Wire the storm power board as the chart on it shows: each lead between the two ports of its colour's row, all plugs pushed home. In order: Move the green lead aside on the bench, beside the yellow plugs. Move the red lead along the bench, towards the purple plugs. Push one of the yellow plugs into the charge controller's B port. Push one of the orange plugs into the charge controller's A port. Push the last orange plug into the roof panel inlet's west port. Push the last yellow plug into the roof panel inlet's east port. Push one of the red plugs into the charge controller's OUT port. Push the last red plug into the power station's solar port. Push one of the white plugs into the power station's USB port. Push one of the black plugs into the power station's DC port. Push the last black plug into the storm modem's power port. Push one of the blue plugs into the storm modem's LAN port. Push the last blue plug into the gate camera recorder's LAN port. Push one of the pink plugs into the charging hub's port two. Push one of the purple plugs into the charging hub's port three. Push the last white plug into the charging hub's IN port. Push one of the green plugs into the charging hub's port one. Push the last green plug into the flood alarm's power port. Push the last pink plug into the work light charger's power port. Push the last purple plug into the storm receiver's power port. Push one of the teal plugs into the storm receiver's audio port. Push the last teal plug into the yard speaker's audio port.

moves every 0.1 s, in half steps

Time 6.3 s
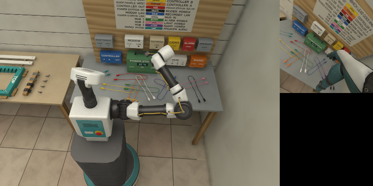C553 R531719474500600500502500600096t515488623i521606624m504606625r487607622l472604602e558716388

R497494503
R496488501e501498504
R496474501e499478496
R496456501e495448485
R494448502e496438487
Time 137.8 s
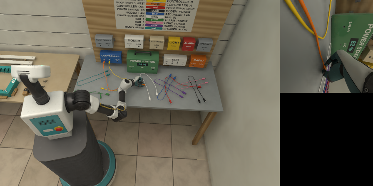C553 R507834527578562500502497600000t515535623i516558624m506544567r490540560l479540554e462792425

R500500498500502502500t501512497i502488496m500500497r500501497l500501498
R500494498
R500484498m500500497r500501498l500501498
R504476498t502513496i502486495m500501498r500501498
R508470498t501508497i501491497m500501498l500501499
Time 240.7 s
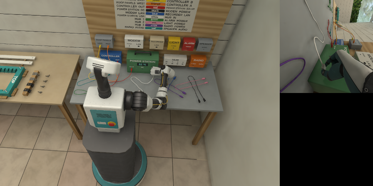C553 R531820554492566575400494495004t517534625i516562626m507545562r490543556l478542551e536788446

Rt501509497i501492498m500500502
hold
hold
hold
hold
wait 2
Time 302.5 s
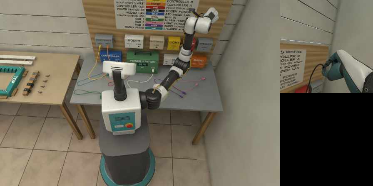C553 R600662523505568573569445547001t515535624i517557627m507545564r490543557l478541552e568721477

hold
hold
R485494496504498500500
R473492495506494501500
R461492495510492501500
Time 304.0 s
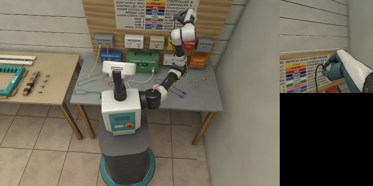C553 R563659522473550583559441555001t515535624i516557627m507545564r490543557l478541552e566730478

R388500493507468511500t503515495i502485495
R389500495506466513500t504517494i503483494
R391500495504466514500t503518494i503482493
R393498497502468514500t503519493i503481492
R393496497501468512500t503517495i503483494
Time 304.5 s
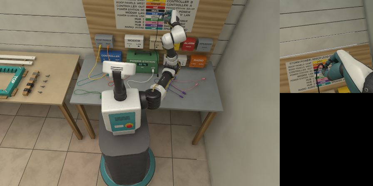C553 R533660521444541572548445569000t515535624i516556626m507545563r490543556l478541551e555733485

R391496499501466512500t503511497i502489497r500500499
R393496499501466512500t502509497i501491497
R393498501499468512500t502509497
R395498501497470512500r500500501
R394498503495470511500t502510497l501500501
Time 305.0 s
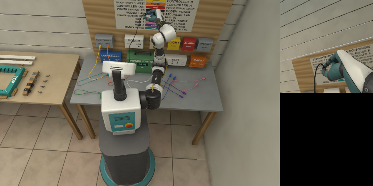C553 R506660521423534553533450580001t515535624i516557626m507545563r490543556l478541551e533735492

R394498503495470509500
R396498503495470509500
R401498500495474507500
R407498499495476507500
R413498496495478505500
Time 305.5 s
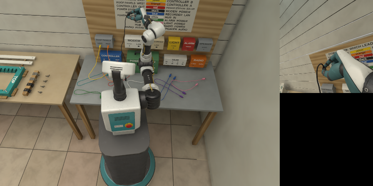C553 R483660521411531534517455588001t515535624i516557626m507545563r490543557l478541552e509736493

R423500495494482503500
R433498492496484502500
R441498491496486500500
R443500495496488500500
R447502496496490500500
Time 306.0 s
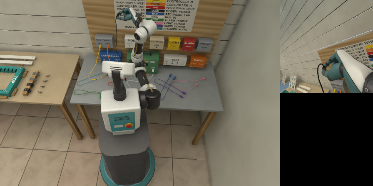C553 R465661520407531519505459591001t515535624i516557626m507545563r490543557l478541552e494736490

R453502498496492500500
R463500496498494500500
R475498497498496500500t501510497i502490497m500500501
R488498497
R494498497
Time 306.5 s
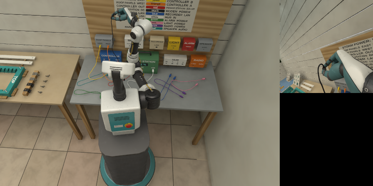C553 R459662520406531514501461592001t515535624i516557627m507545564r490543557l478541552e487736488

hold
hold
hold
hold
R498498496
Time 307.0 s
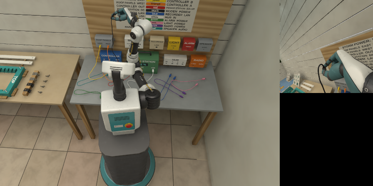C553 R459662520406531514501461592001t515535624i516557627m507545564r490543557l478541552e486736488

hold
hold
hold
hold
hold
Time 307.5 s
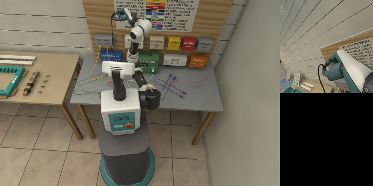C553 R459662520406531514501461592001t515535624i516557627m507545564r490543557l478541552e486736488

hold
hold
hold
hold
hold
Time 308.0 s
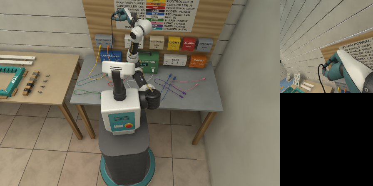C553 R459662520406531514501461592001t514535624i516557627m507545564r490543557l478541552e486736488

hold
hold
hold
hold
hold
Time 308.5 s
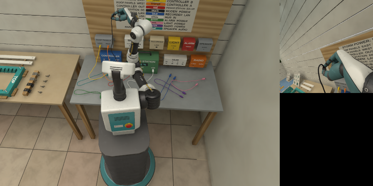C553 R459662520406531514501461592001t514535624i516557627m507545564r490543557l478541552e486736488

R507522495507496493500
R517550492512494484500
R524578485517490478500t503511497i501489497
R523590473523486473500
R516602462526478469500
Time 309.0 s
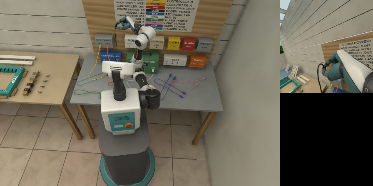C553 R464679517411544513488450586001t515535624i516557627m507545564r490543557l478541552e494748488

R506604451526472467500t502512496i502487495m500500499r500500499
R500606446522466463500t502514496i502485495l500500499
R498606446519462459500t503516495i503484494
R500606450517458458500t503518494i503482494
R504606453513456460500t503519493i504480492
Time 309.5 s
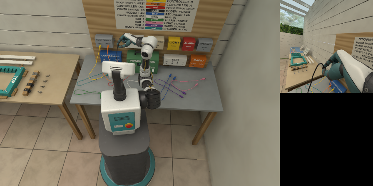C553 R465704505425567500451446568000t515536624i516557627m507545563r490543556l478541551e509766483

R513608456509454461500
R519606459506456465500
R526610463506460467500
R528610468507464471500t507518494i495482492
R534610480507470475500t509518493i495481491
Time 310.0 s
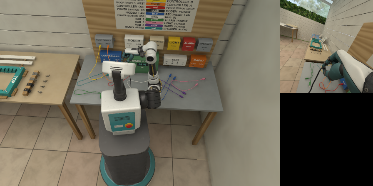C553 R473735495454587483416463539000t511536624i518556626m507545563r490543556l478541551e527778475

R537610491509474477500t511518494i498481492
R543610503515482478500t509516494i501484494
R543606509520486479500t507514495i499485494
R544606515524490481500t504513496i500487495
R545606519528490481500t500512496i502489496
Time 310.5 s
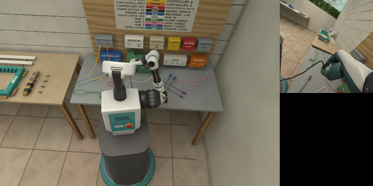C553 R485764497471595492406474522001t519535625i516557626m507545563r490543556l478541551e540789460

R544604527534492478500t498511497i501490497
R543602537542492477500t498513496i502488496
R536596548550494480500t499514495i502486495
R535592560556498481500t500515495i503483494
R532586569560500483500t501517494i503482493
